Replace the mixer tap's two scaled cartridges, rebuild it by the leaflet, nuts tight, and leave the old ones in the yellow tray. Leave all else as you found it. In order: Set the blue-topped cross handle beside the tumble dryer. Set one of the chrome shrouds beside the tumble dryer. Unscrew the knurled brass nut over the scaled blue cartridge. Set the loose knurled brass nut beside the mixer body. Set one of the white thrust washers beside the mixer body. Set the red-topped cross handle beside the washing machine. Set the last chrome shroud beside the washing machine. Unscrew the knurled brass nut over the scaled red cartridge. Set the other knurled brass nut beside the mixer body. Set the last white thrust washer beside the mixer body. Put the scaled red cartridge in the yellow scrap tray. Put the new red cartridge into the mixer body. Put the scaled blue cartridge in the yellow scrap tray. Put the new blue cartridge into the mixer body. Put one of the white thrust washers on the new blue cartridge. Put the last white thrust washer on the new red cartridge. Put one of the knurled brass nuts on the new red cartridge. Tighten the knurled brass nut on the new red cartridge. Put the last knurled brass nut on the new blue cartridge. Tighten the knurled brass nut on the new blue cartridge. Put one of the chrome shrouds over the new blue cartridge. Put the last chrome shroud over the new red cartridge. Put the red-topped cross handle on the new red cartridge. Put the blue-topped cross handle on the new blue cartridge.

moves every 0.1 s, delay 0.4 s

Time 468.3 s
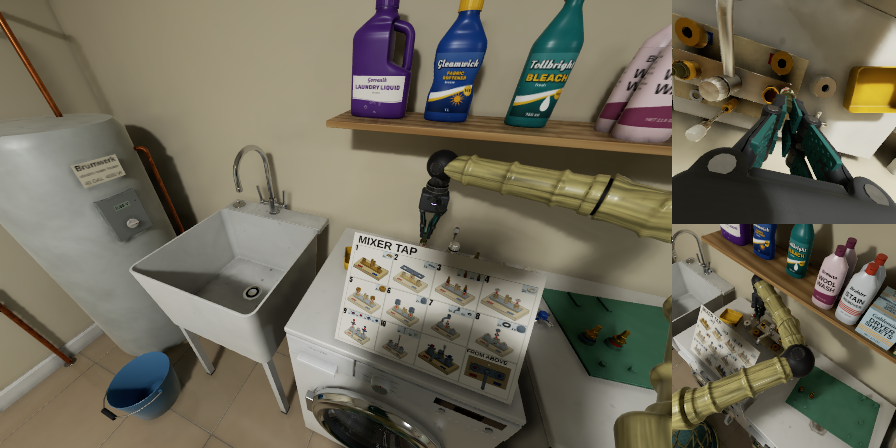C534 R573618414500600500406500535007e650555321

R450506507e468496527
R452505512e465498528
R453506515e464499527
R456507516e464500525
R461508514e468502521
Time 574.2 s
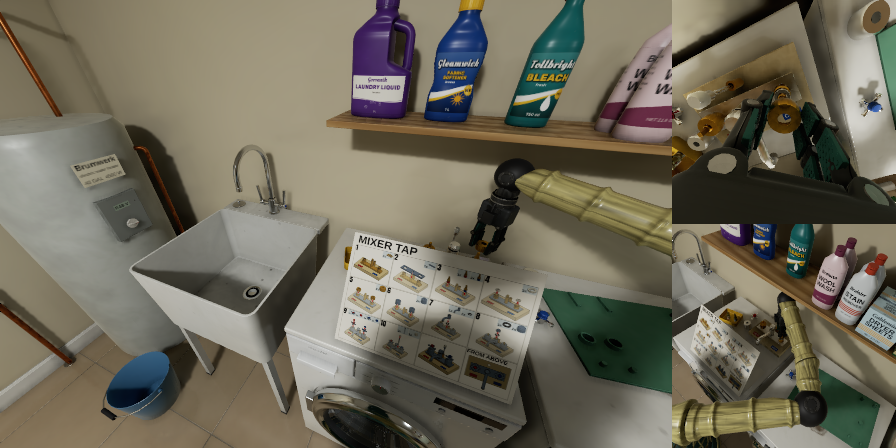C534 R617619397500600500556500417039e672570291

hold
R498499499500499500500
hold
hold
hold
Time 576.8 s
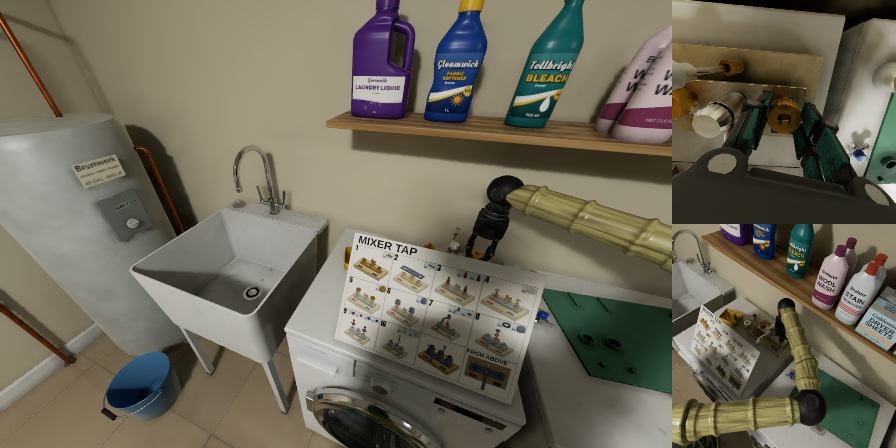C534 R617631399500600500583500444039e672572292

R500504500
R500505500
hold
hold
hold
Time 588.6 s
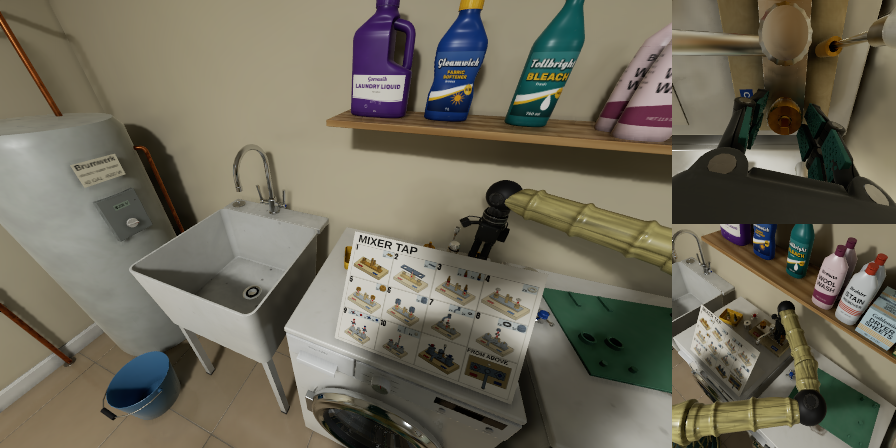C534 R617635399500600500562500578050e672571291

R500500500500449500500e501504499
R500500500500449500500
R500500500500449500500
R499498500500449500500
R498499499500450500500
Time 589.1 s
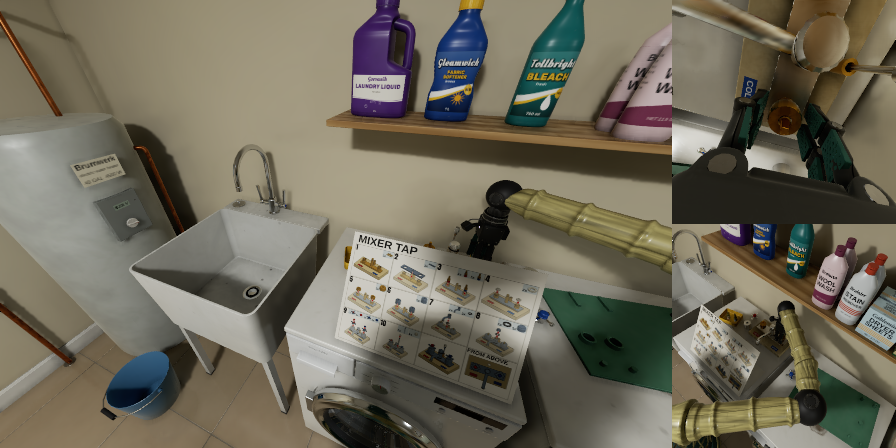C534 R617634399500600500525500597050e672570291

R499500499500449500500e500501500
R500499500500449500500
R499499500499450500500
R499499500499450500500e500503501
R499499500500449500500
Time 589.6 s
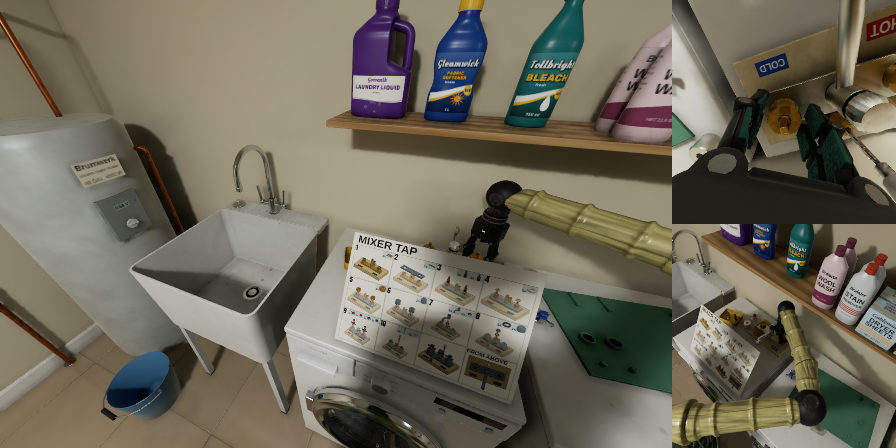C534 R617635399500600500436500577050e672571291

R500500499500449500500
R499500499500449500500
R499499500500450500500
R499499500500450500500e500501500
R499499500500449500500
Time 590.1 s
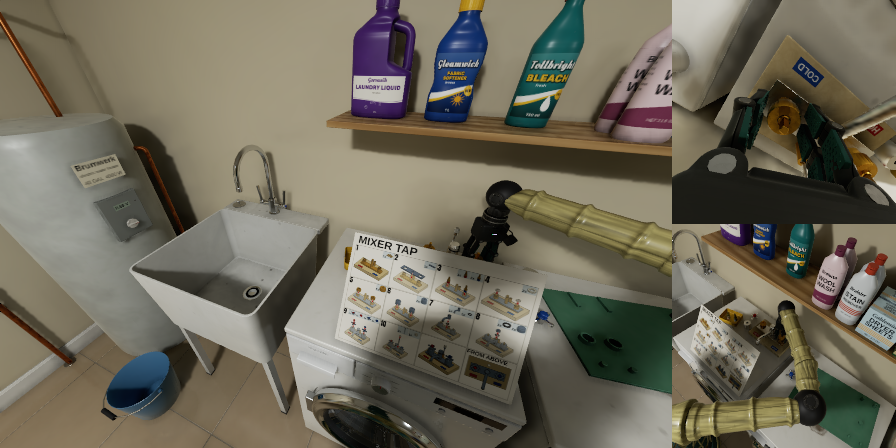C534 R617635399500600500400500492050e672572291

R499500499500449500500
R499499500500449500500e500503501
R499499499500450500500
R500500500500449500500
R500499500500449500500
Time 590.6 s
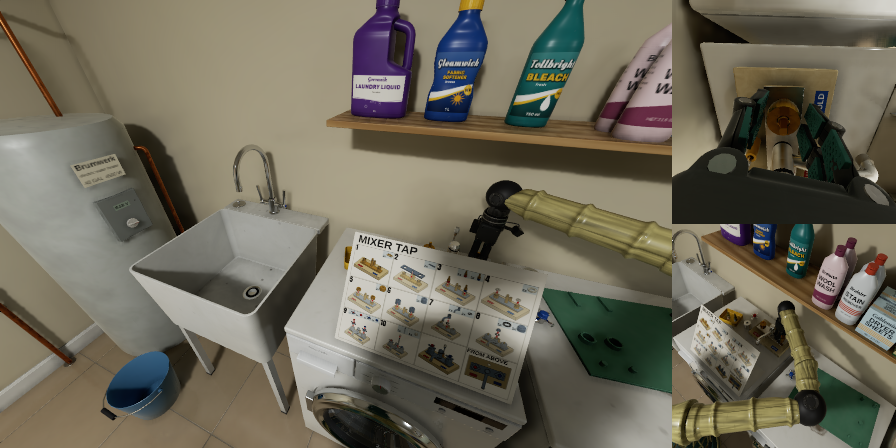C534 R617635399500600500448500414050e672571291

R499499500500449500500
R499499499500450500500e500502500
R499499499500450500500
R500499500500449500500
R499499500500449500500
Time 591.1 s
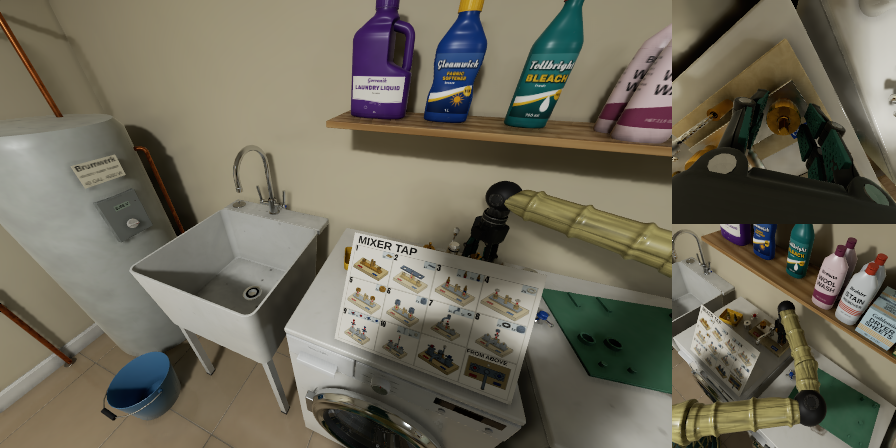C534 R617635399500600500540500409050e672572291

R499499500500449500500e500501500
R499499500500456500500
R500500500500475500500
R499499500500492500500
R499499499
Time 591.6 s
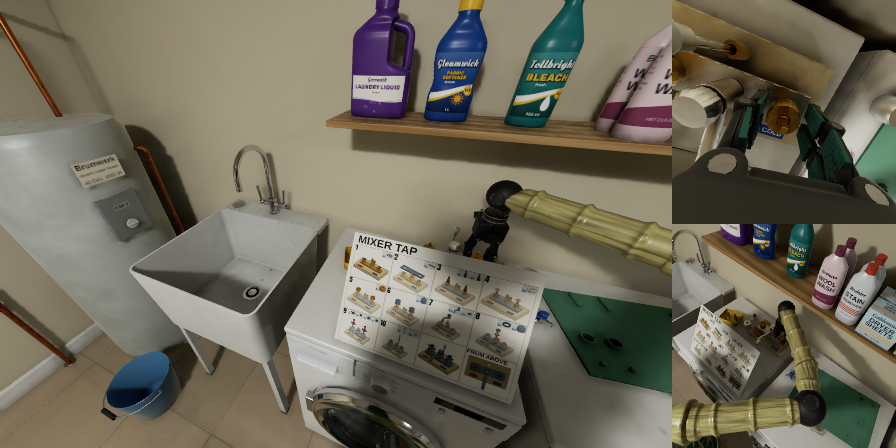C534 R617635399500600500598500480050e672572291

R499499499500500500480
hold
hold
hold
hold
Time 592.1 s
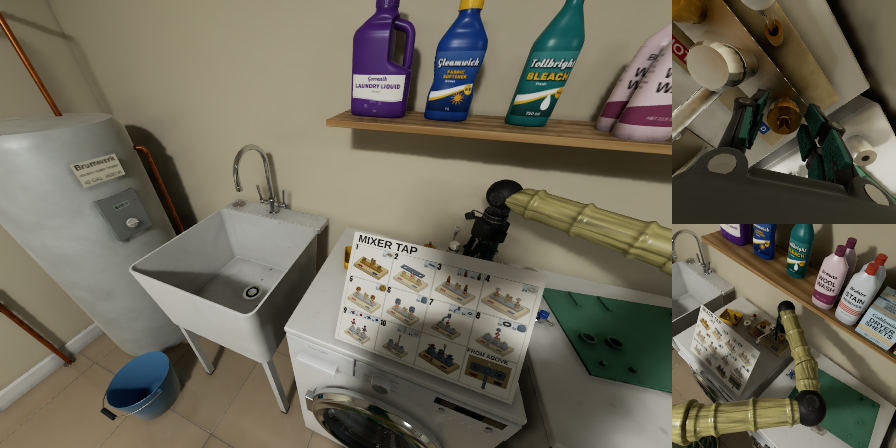C534 R617634399500600500598500521050e672572291

hold
R499500500500521500500
R499501500500543499500e500502501
R499501500500551499500
R499501500500550500500
R499501500500551499500
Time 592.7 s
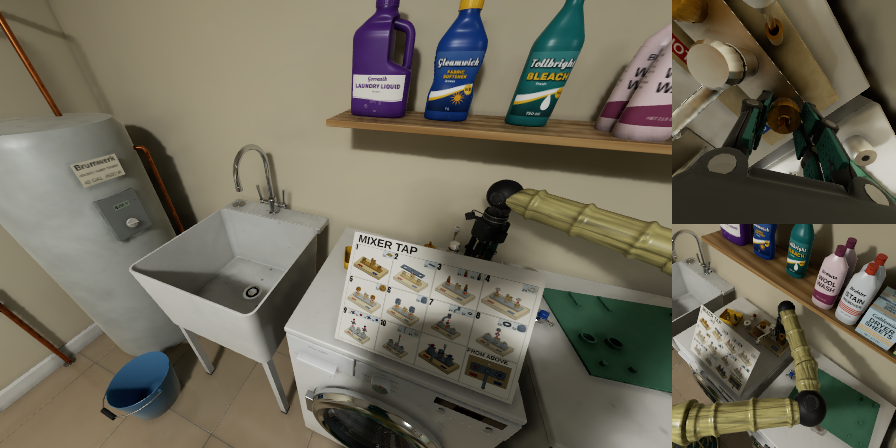C534 R617634399500600500598500518039e672572291

R500501500500551499500e500500500
R500501500500551500500
R500501500500551499500
R500501500500551499500e500500500
R500501500500551500500
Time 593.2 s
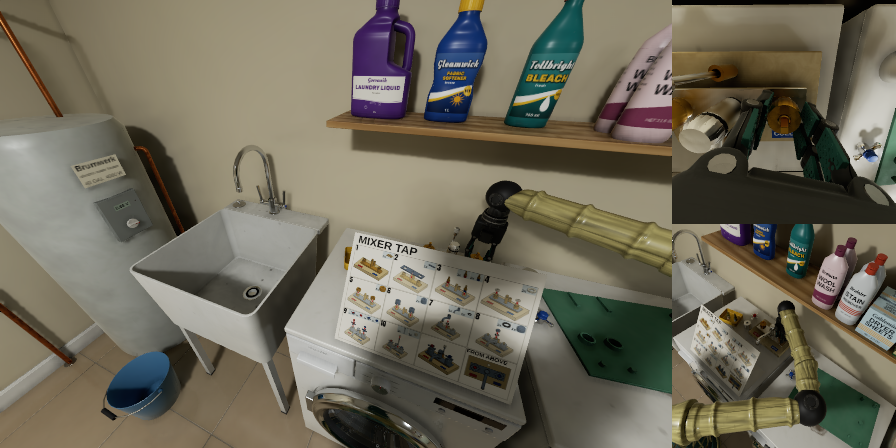C534 R617635399500600500572500431039e672572292

R500501499500551500500
R500501499500551499500e500501500
R500501499500550499500
R500501499500551499500
R500501499500551500500
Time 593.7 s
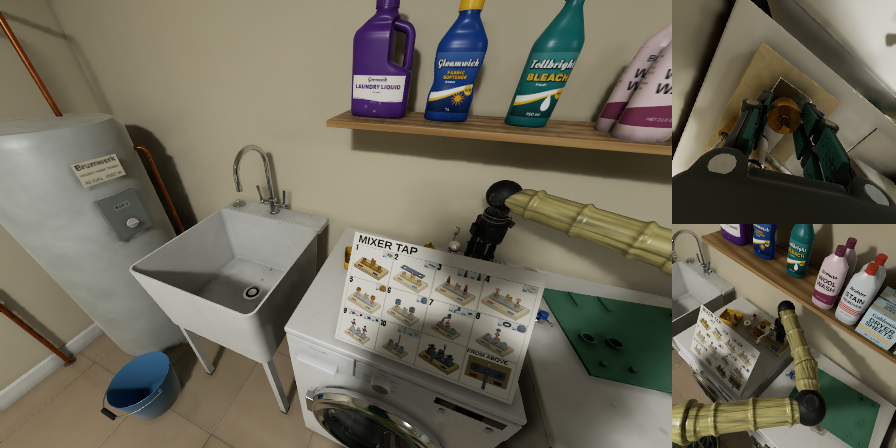C534 R617634399500600500485500401039e672572291

R500501499500551500500e500503501
R500501498500550499500
R500501498500551499500
R500501498500551500500
R499501498500551500500
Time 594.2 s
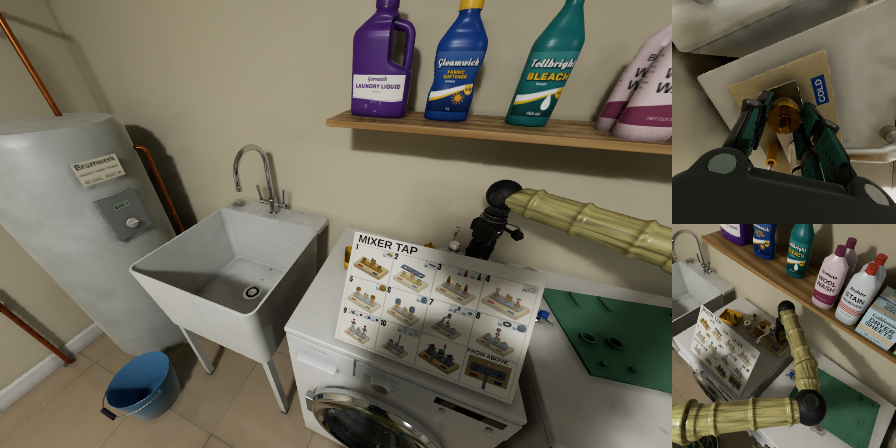C534 R617634399500600500411500454039e672571291

R499501498499551500500e500501500
R499501498499550500500
R499501498500550500500
R499501498500551500500e500500500
R499501499499551500500
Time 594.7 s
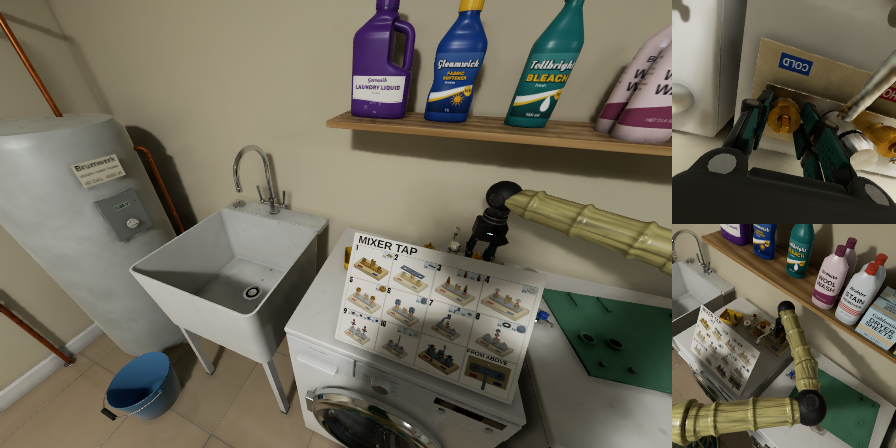C534 R617635399500600501412500547039e672571291

R499501499500551500500
R499501499500551500500e500501500
R499501499500551500500
R499501499500551500511
R499501499500537500500
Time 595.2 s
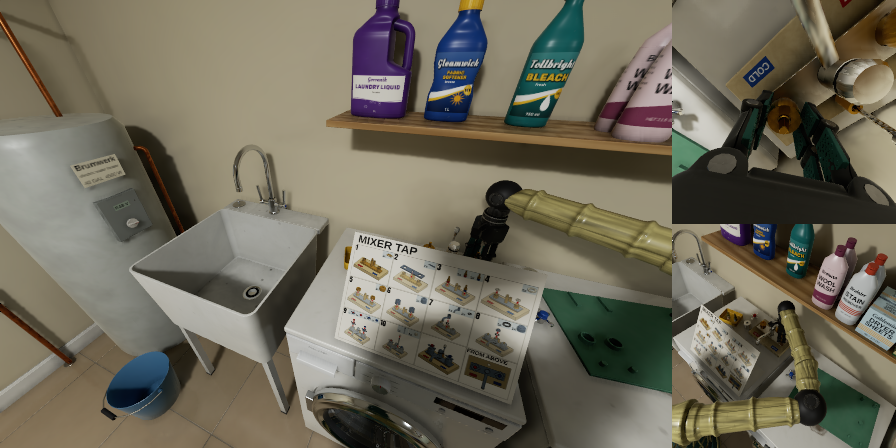C534 R617635399500600500486500599039e672571292

R499501499500517500500
R499499500
hold
R499499500500487500500e501504499
R499500499500466500500
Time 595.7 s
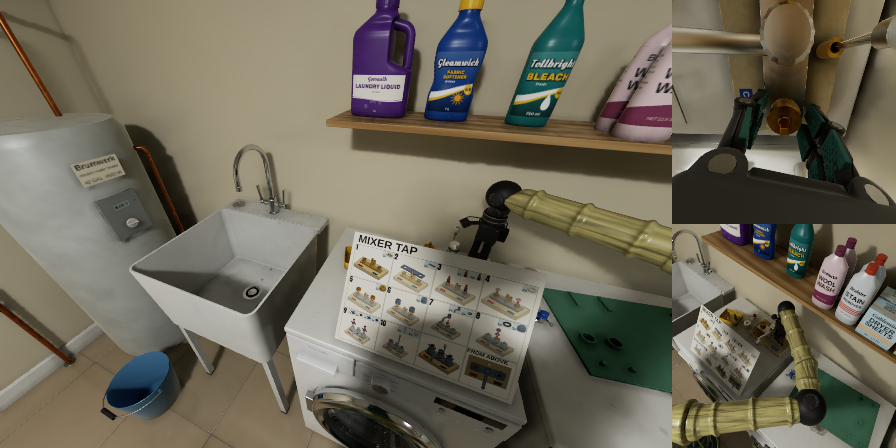C534 R617635399500600500562500578050e672570291

R500500499500453500500
R499499500500450500500
R499499500500449500500
R499499500500449500500e500504501
R500499500500449500500
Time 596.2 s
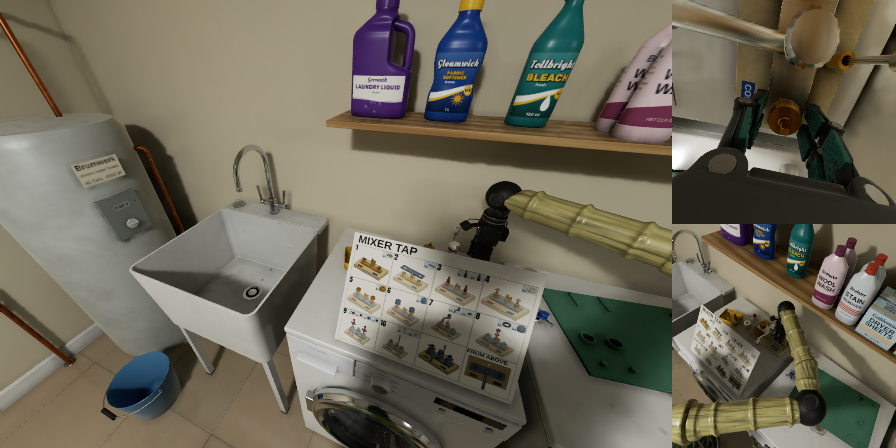C534 R617635399500600500535500594050e672572291

R500500500500449500500
R499499500500450500500
R498499499500450500500
R499499499500449500500e500502500
R500500500499449500500
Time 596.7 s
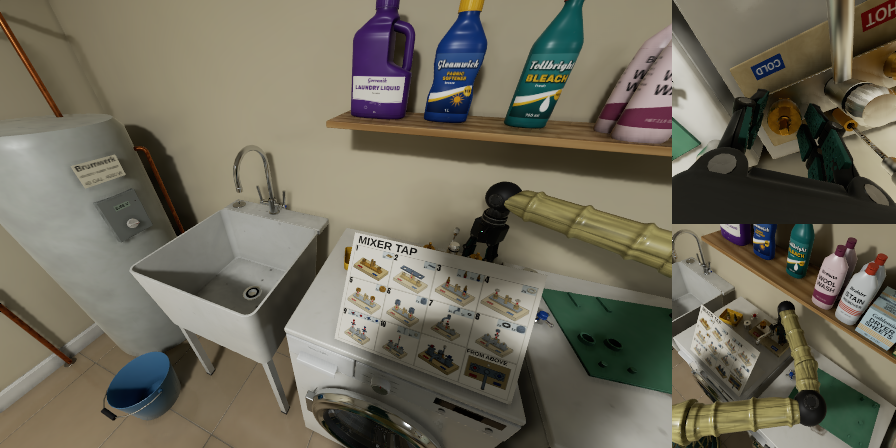C534 R617636399500600500443500582050e672572291

R500500500499450500500
R499498500500449500500
R499499499500449500500e500501500
R499499499500449500500
R499500500500449500500
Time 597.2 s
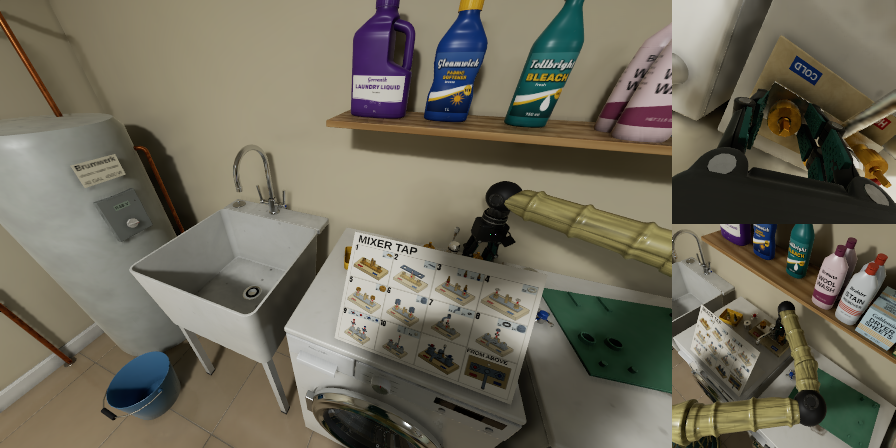C534 R617635399500600500400500502050e672572291

R499500500500449500500e500503501
R499499500500449500500
R500499499500450500500
R499499500500450500500
R499500499500449500500
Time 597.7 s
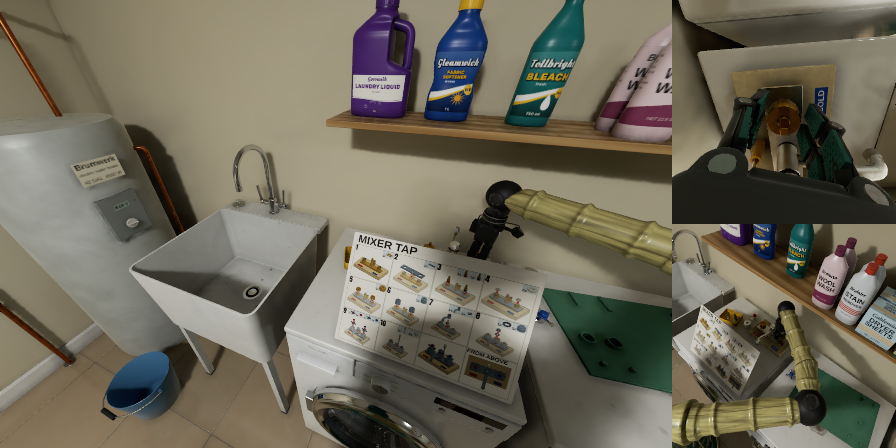C534 R617635399500600500441500419050e672571291

R499499500500449500500e500502500
R499498500500449500500
R499499500500450500500
R499499500500450500500
R500499499500450500500e500502500
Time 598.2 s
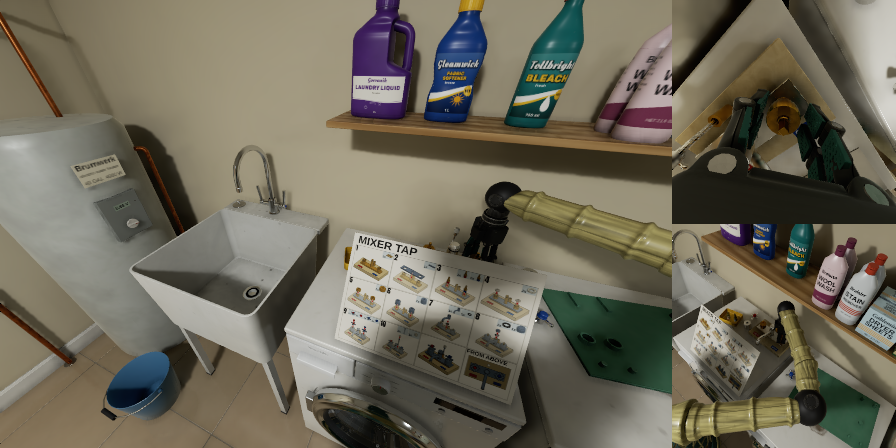C534 R617635399500600500531500405050e672572291

R500499499499449500500
R500500500499449500500
R499499501500455500500
R499500499500474500500
R499500499
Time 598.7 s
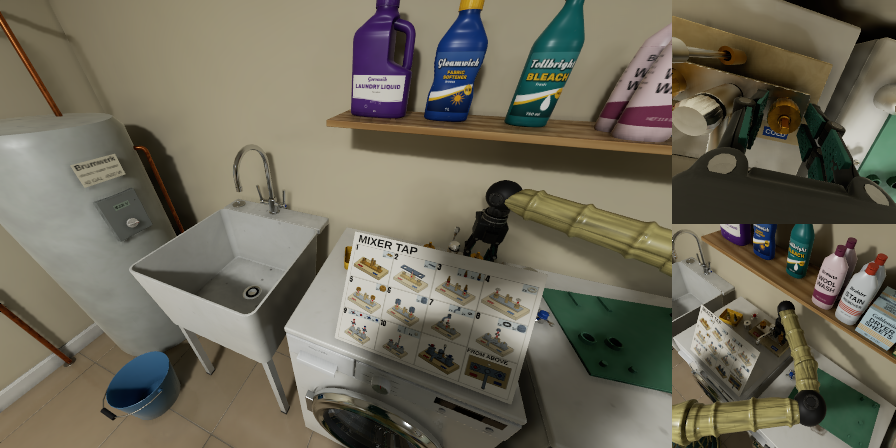C534 R617634399500600500595500470050e672572291

hold
R499499500500501500480
hold
hold
hold
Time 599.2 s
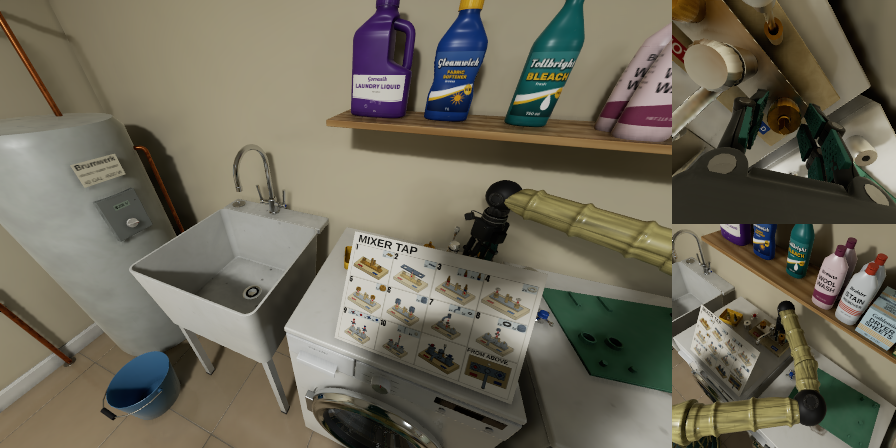C534 R617634399500600500598500521050e672571292

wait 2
R499500499500521500500e501504499
R499500499500542500500
R499501499500550500500
R499501499500551500500
R499501499500551500500e501501498
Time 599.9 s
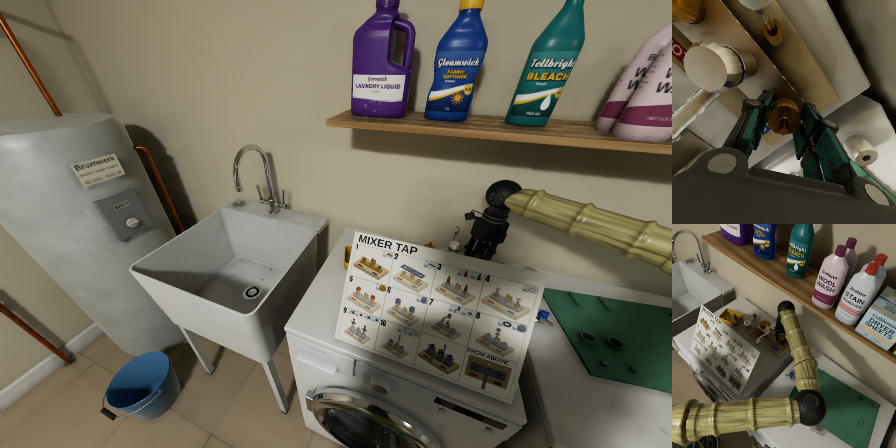C534 R617634399500600500599500517039e672571292

R499501499500551500500
R499501499500551500500
R499501499500551500500e500501500
R499501499500551499500
R499501499500551499500
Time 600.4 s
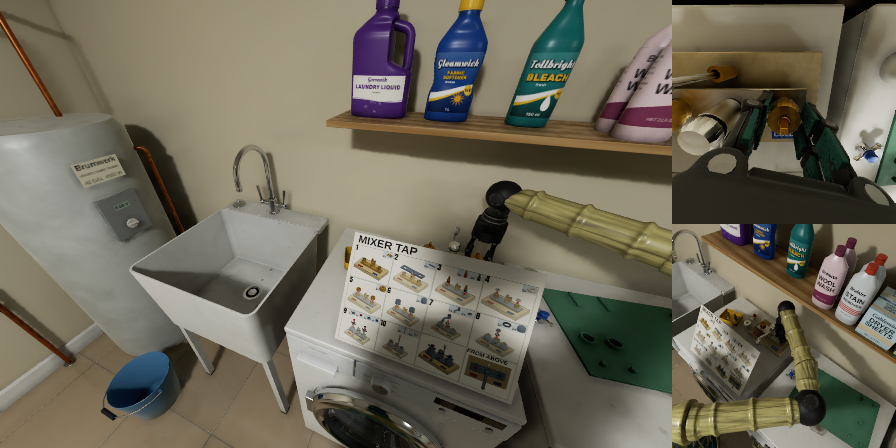C534 R617635399500600500572500431038e672572291

R499501499500551500500e500500500
R500501499500551500500
R500501499500551500500
R499501499500552500500e501503499
R499501499500552500500
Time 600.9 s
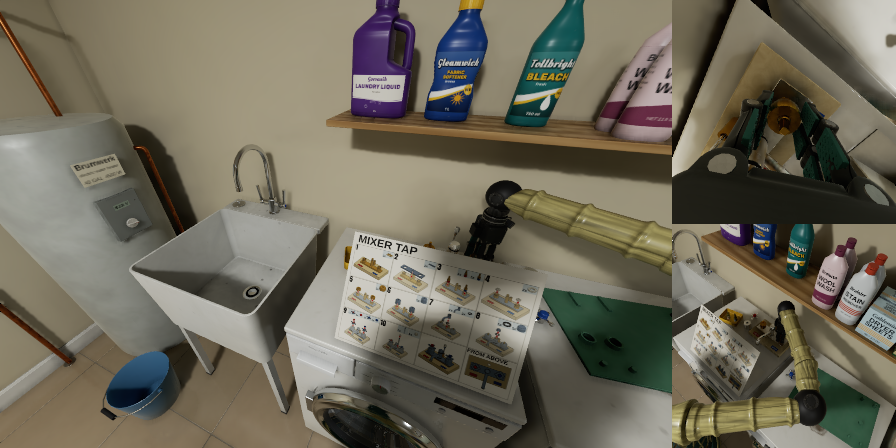C534 R617635399500600500486500401039e672571292

R499501499500551500500
R499501499500551499500
R499501499500551499500
R499501499500551499500e500501500
R499501499500551499500
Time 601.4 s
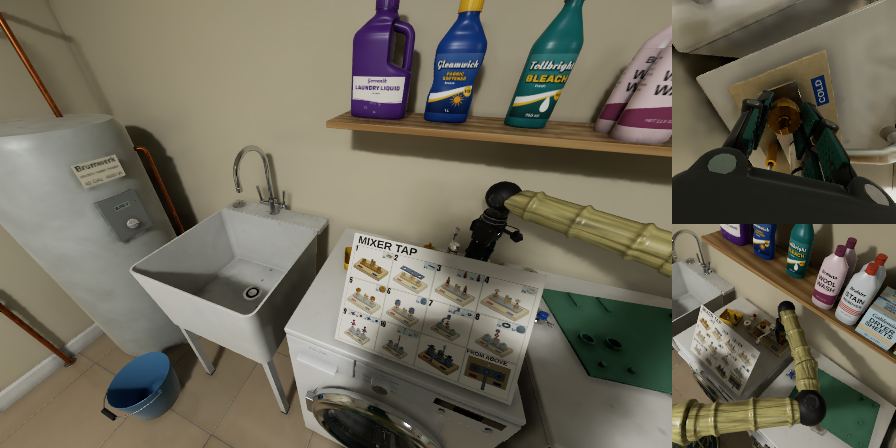C534 R617636399500600500411500455038e672573292

R499501499500551499500
R499501499500551499500
R499501499500551499500e500501500
R499501499500551500500
R499501499500551500500
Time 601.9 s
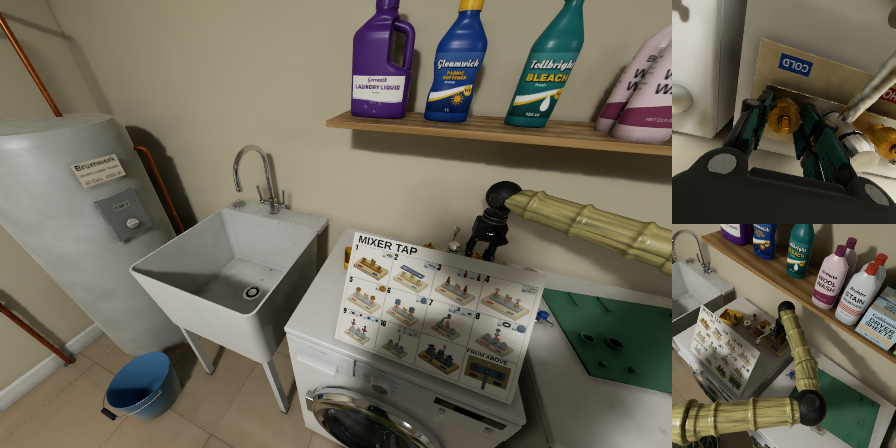C534 R617635399500600500411500546039e672572291

R499501499500551500500e500500500
R499501499500551500500
R499501499500551500500
R499501499500551500511e500503501
R499501499500538500500
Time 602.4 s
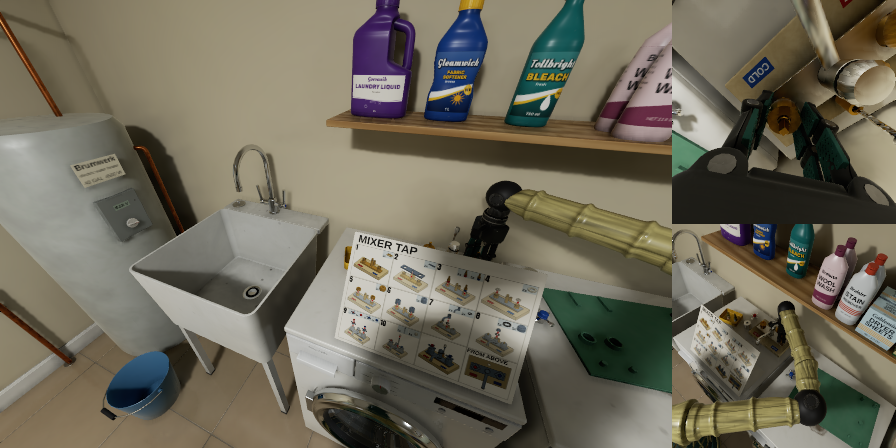C534 R617635399500600500486500599038e672571291

R499500499500517500500
R499498500500504500500
hold
R499499500500487500500
R499499500500466500500
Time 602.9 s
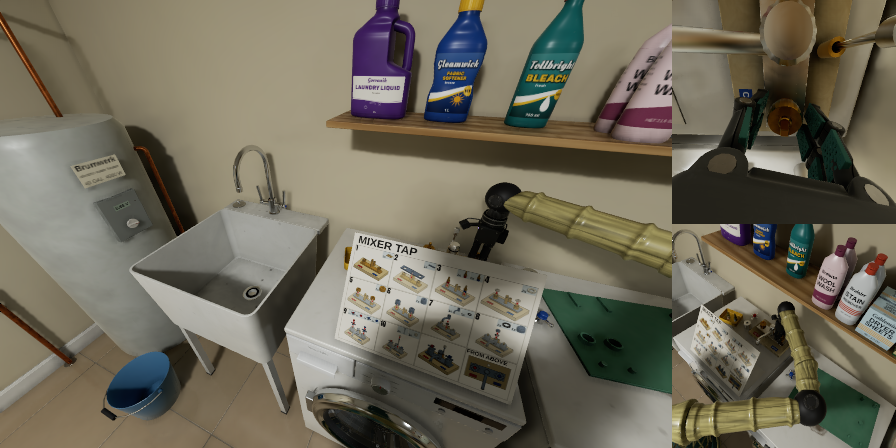C534 R617636399500600500563500578050e672572291

R499499500500453500500
R499499500500449500500
R500500499500449500500e500502500
R500500499500450500500
R500500500500450500500
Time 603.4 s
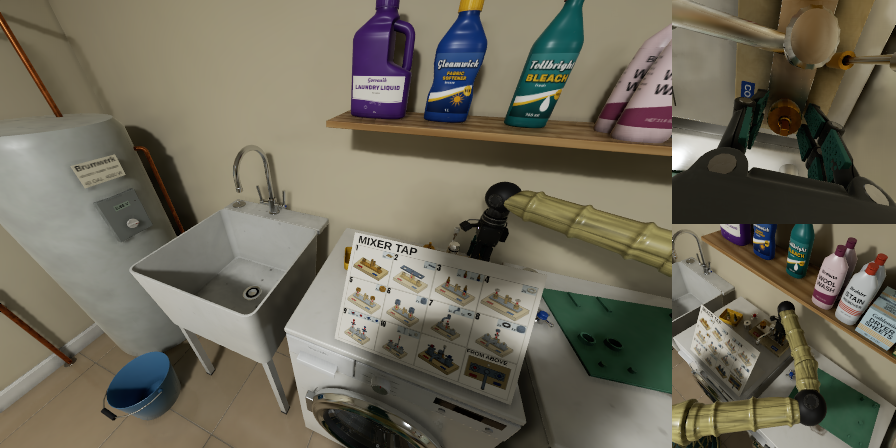C534 R617636399500600500534500594050e672572292

R499499500500449500500
R499499500500449500500e500504501
R499499500500449500500
R500500499499449500500
R499499499500449500500
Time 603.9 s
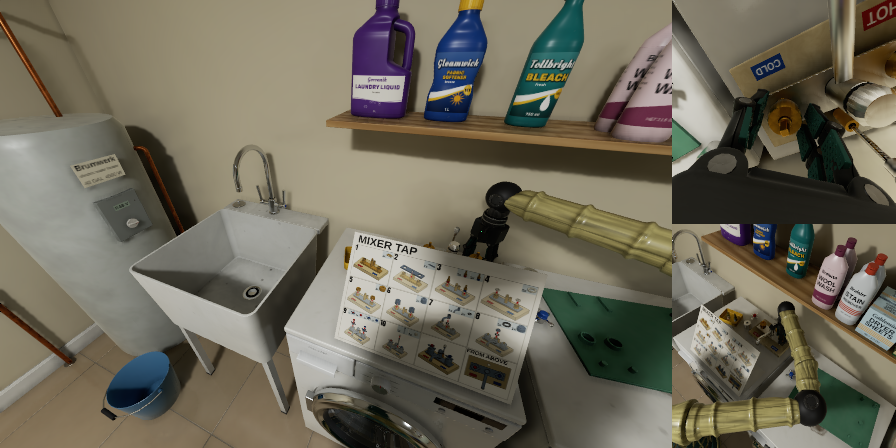C534 R617636399500600500444500583050e672571291

R498499500500450500500
R499499500500449500500e500501500
R500499500500449500500
R500500500500450500500
R499499500500449500500e500501500
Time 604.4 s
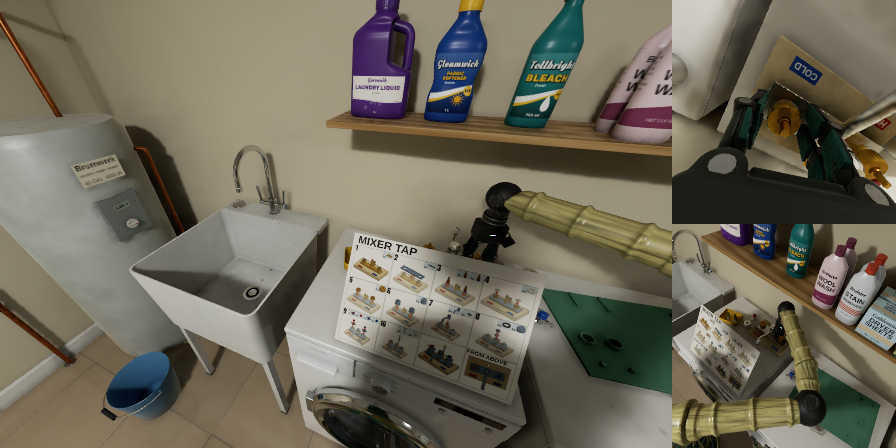C534 R617636399500600500400500502050e672572291

R499499499500449500500
R499499499500449500500
R499499500500449500500
R499500500500450500500e500503501
R499499500500449500500
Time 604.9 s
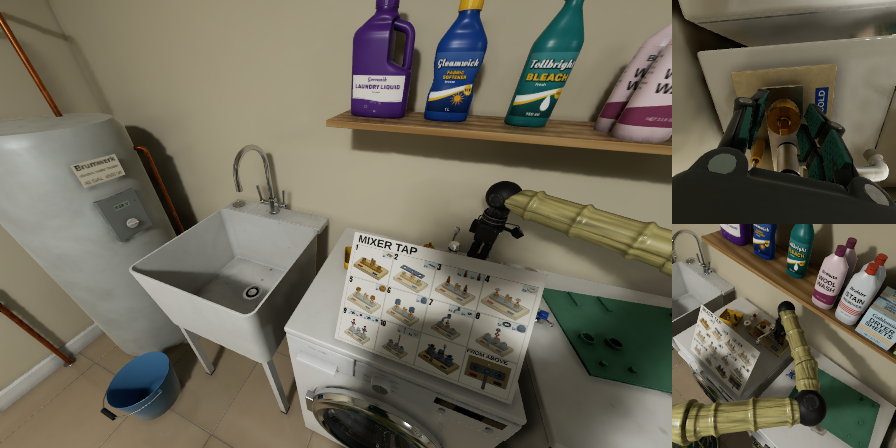C534 R617635399500600500441500420050e672571291

R500500499500450500500
R499499499500449500500
R499499500500449500500e500501500
R499499500500449500500
R500500500500450500500
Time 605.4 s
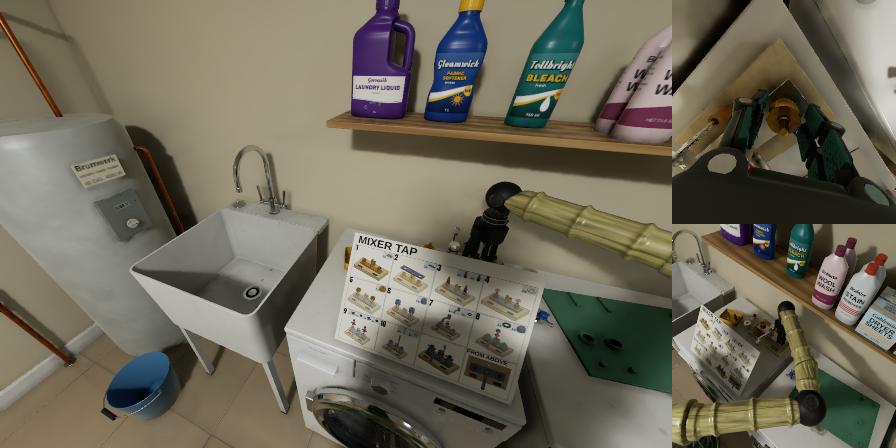C534 R617636399500600500540500408050e672572291

R499499500500450500500e500501500
R499499500500449500500
R499499499500455500500
R499499499500474500500
hold
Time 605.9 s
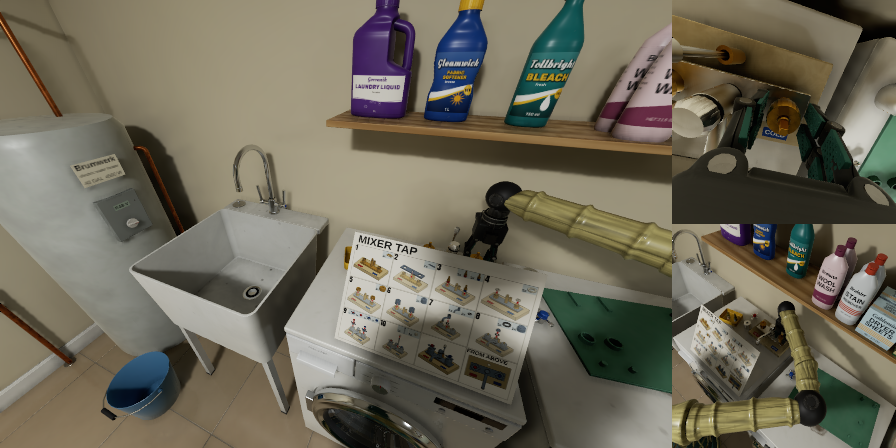C534 R617635399500600500595500470050e672572291

hold
R500499500500501500480
hold
R499499500500500500500
R499500500
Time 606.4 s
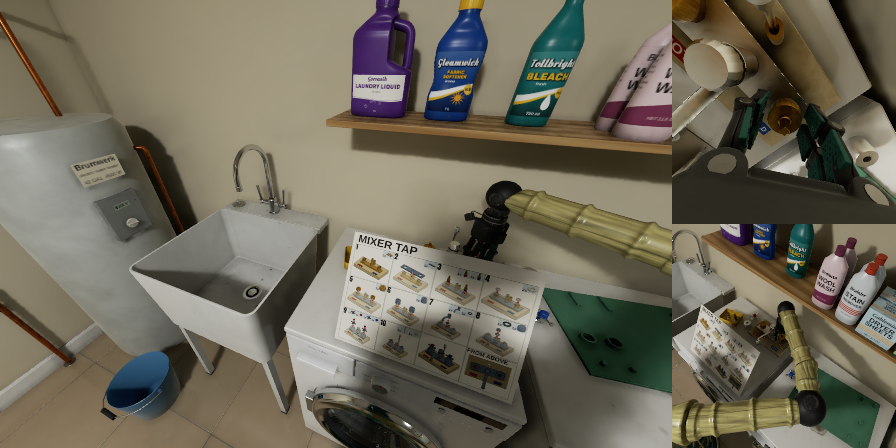C534 R617635399500600500598500521050e672572291

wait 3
R499500500500521500500
R499501500500542500500e500503501
R499501500500550500500
R499501500500550500500
R500501500500550500500
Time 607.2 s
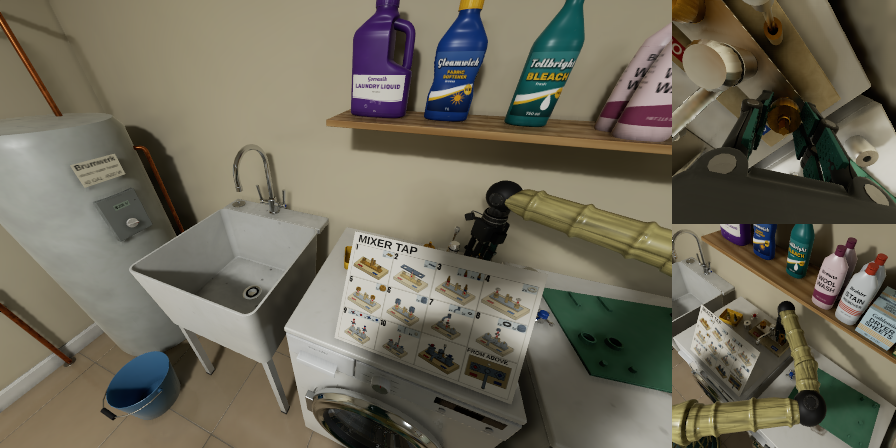C534 R617635399500600500598500521039e672572291

R500501500500551499500
R500501500500551499500e500501500
R500501500500550500500
R500501500500550500500
R500501499500550499500e500500500
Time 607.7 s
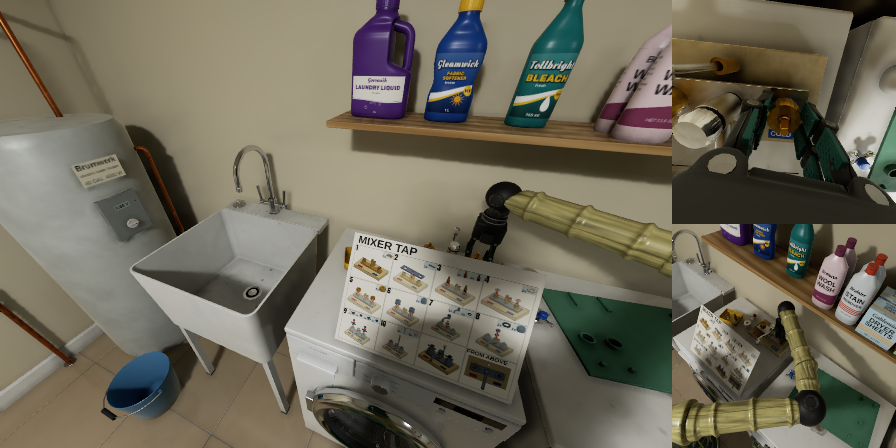C534 R617635399500600500579500439039e672572291

R500501499500550499500
R500501499500551500500
R500501499500551500500e500503501
R500501499500551499500
R500501499500550499500
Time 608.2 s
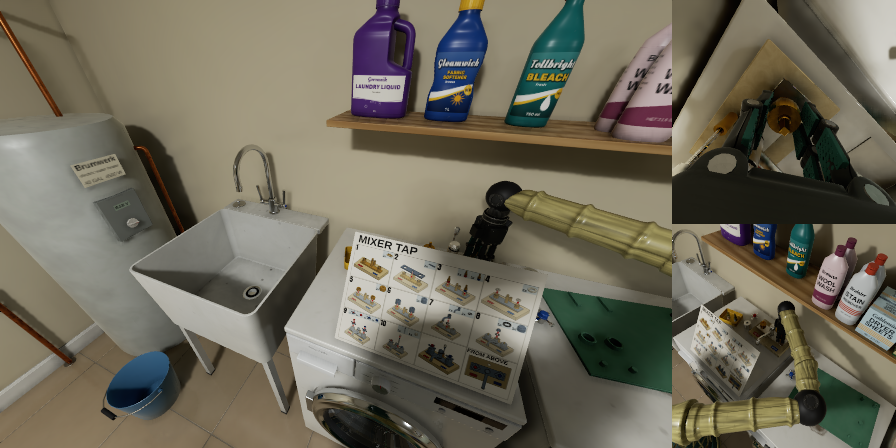C534 R617635399500600500497500400039e672572291

R500501498500550499500
R500501498500551500500
R500501498500551500500e500502500
R499501498499550500500
R499501498499548500500
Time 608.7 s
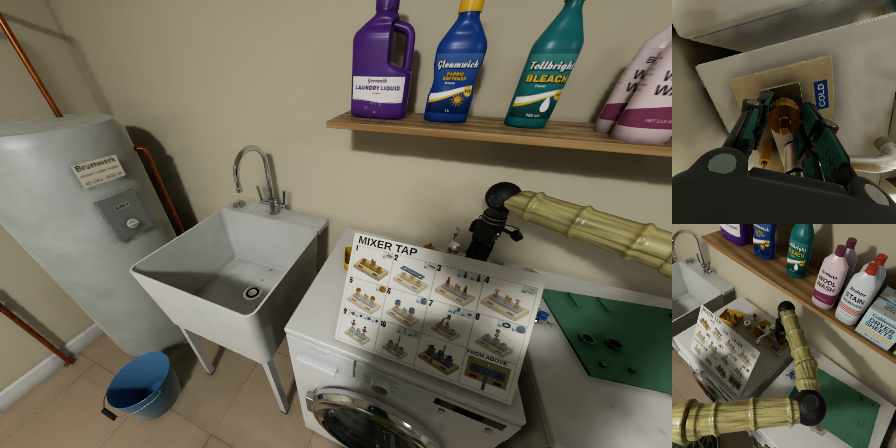C534 R617636399500600500417500444039e672573291

R499501498499539500500
R499501498499528500500
R499501498499523500500
R499501498499522500500e500502500
R499501498499522500500
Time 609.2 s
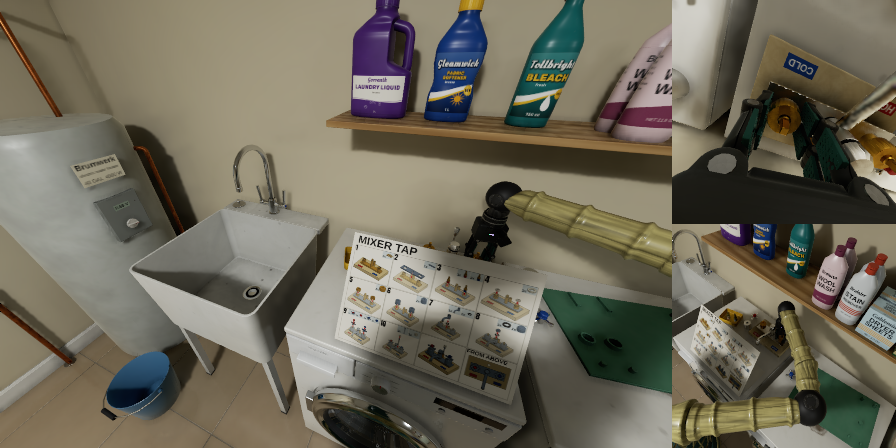C534 R617636399500600501406500534039e672572291

R499501498499522500500
R499501498499521500500
R499501498499521500500
R499501499500522500500
R499499500500492500500
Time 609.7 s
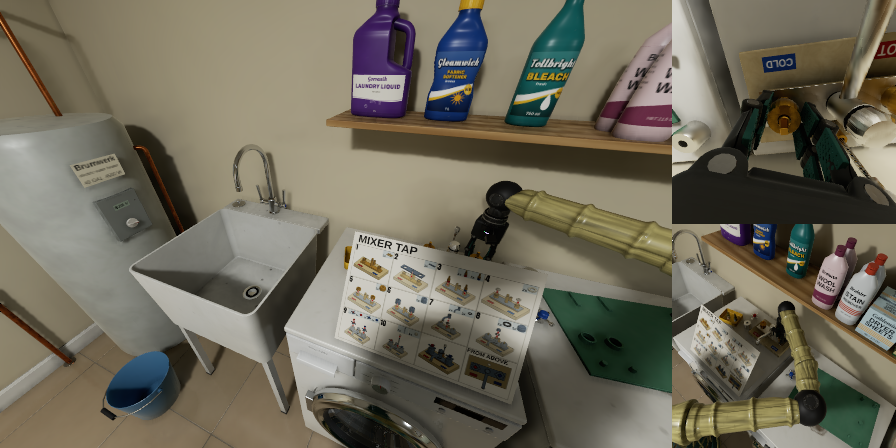C534 R617635399500600500432500573039e672571291

hold
hold
hold
hold
R500499500500509499500
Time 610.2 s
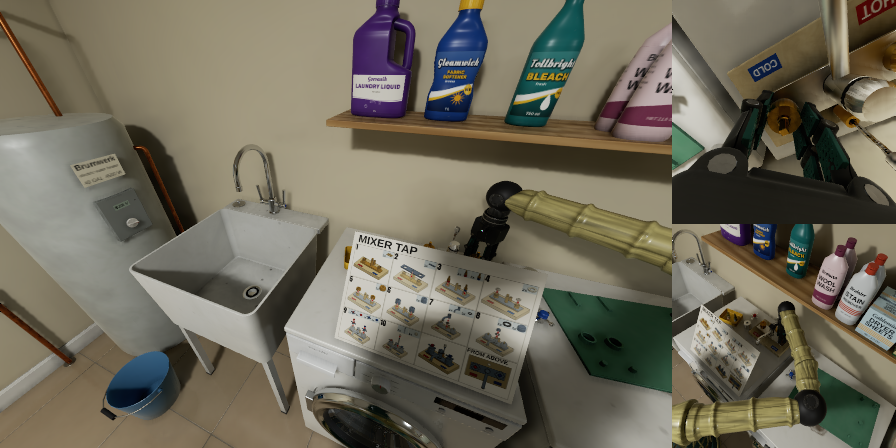C534 R617635399499600500451499587039e672571291

R500499500500519499500
R500499500500524499500
R500499500500524499500e500503501
R500499500500516500500
hold
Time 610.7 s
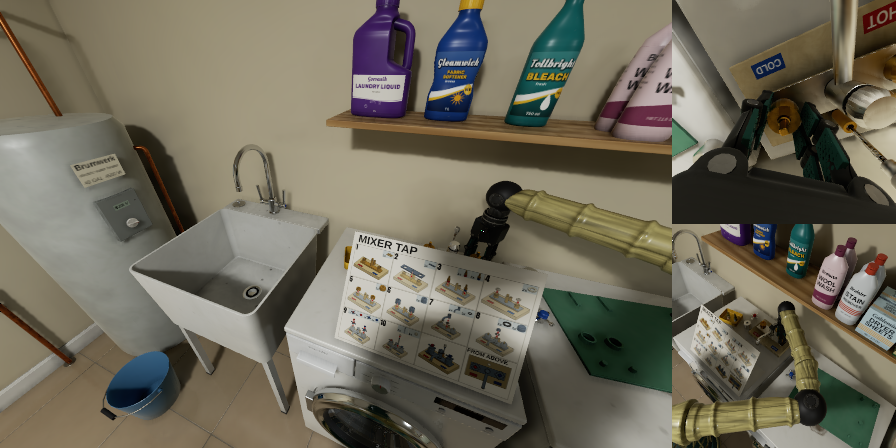C534 R617635399500600500453500588038e672570291

hold
R500499500500501499514
hold
hold
hold
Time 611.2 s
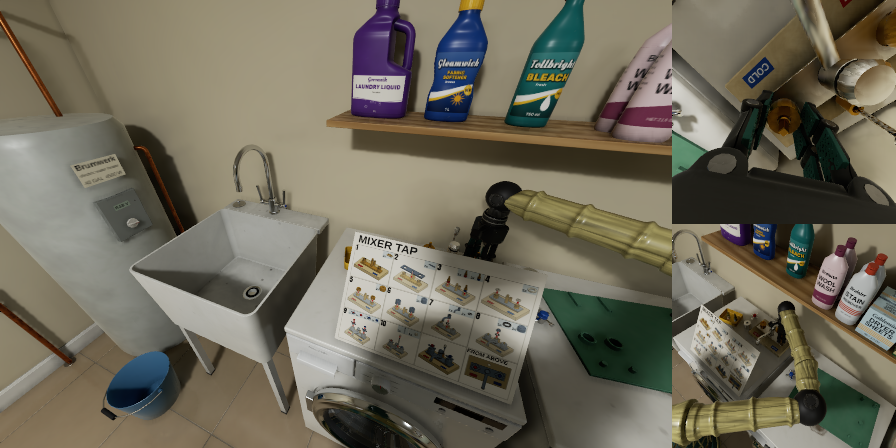C534 R617635399500600500477500597039e672571292

hold
hold
R499499500500500500477
hold
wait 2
R499499500500503500500
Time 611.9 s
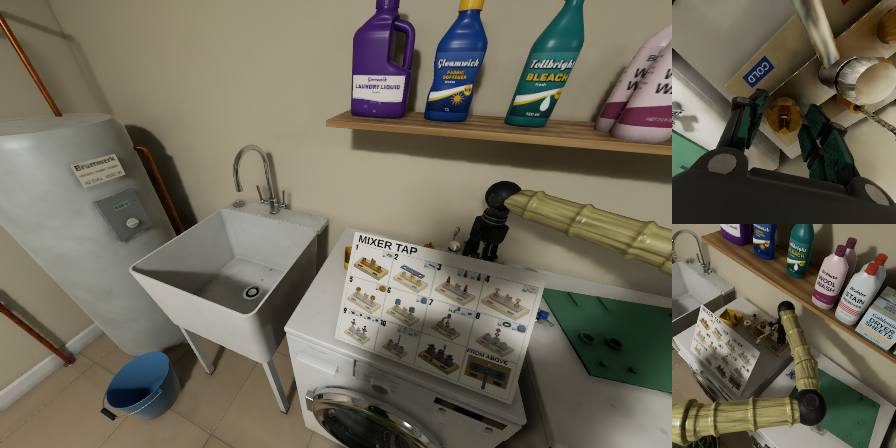C534 R618635399501600500478500598053e672571292

R499500500500508501500
R499500500500512501500
R499500500500513500500
R499499500500511500500
hold
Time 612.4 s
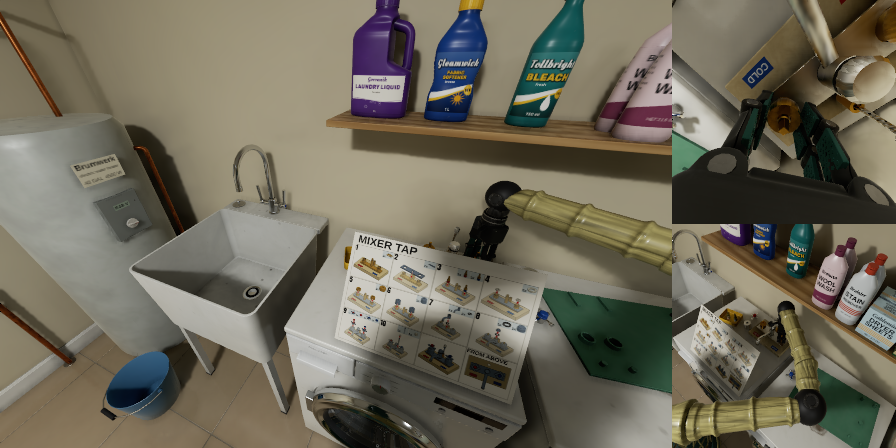C534 R617635399500600500481500598039e672571292

hold
R500500500501501500514
hold
R500499500
hold
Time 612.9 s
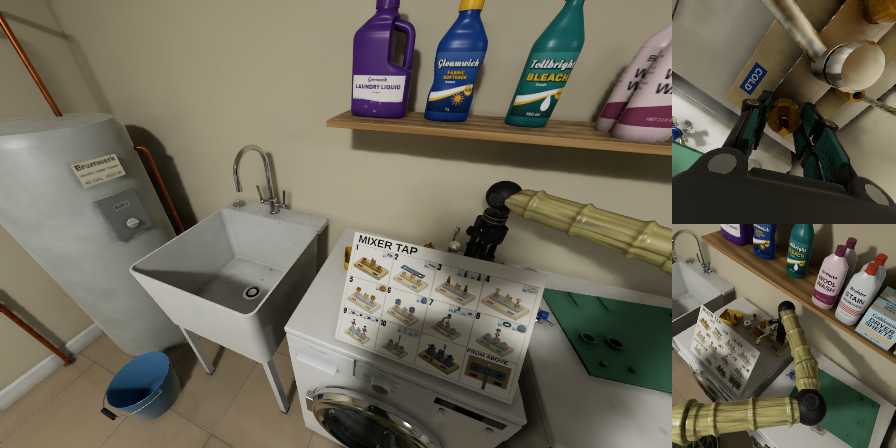C534 R617635399499600500496500600038e672571292

hold
hold
R499485500
R500469500
R501459499500497499500
R505460498499492499503
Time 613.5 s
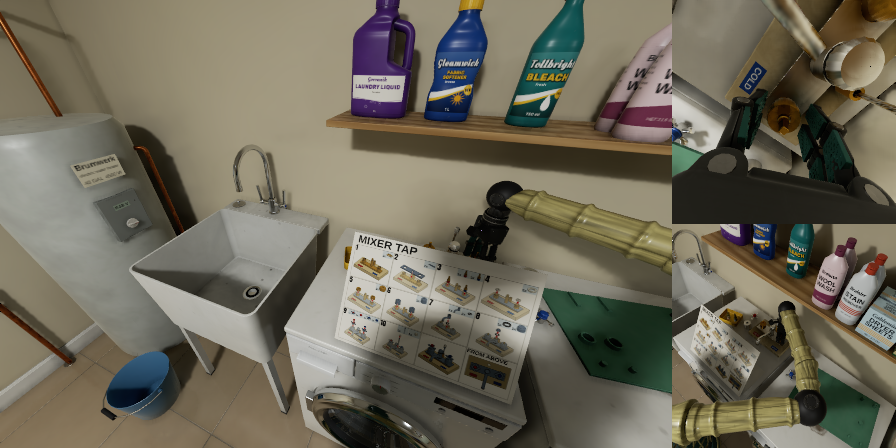C534 R618635399499600500497500600053e672571291

R516476498499480500500
R527496498499469500500e505508490
R534511497500461500500e507513486
R536518496500458500503
R536519495500457500500
